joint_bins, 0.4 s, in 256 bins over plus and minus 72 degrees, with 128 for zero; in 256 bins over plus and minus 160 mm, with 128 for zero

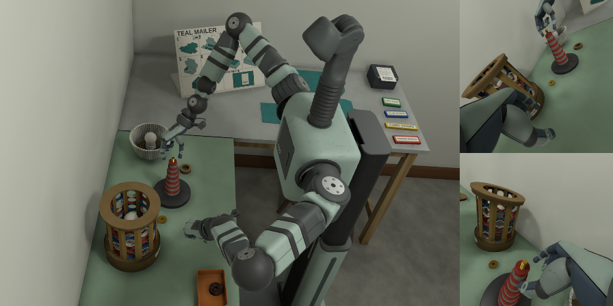R joints 130 56 6 122 -7 10 -47, 439 -221 185, -5 45 -89, 99 14 1, 27, tips 13 12 105, 13 66 106, 5 37 62, -8 33 55. L joints 98 47 50 132 21 32 -61, 365 88 148, -11 -13 -98, -81 58 2, 27, tips 13 -12 104, 13 -66 106, 5 -36 62, -8 -34 55. Torso joints 827. Base. Camera 495 928 1368, -16 -69 -70, -99 11 11

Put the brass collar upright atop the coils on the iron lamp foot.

156 135 110 127 136 113 126 85 128 128 128 128 128 128 128 128 128 128 128 128 118 86 137 116 145 149 161 86 128 128 128 128 128 128 128 128 128 128 128 128 127 128 128 128
